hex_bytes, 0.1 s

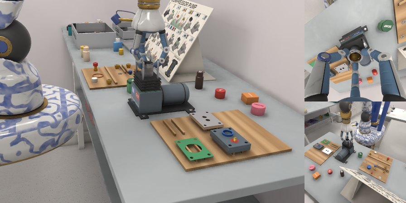R -5 262 878, 0 100 1, 62 -1 78, 35, tips 0 -26 146, 22 13 146, -22 13 146. Base. Camera 406, 1 40 92, 100 -3 0

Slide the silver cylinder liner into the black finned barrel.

801803808800800800DB3800800800800800800800800800800800800
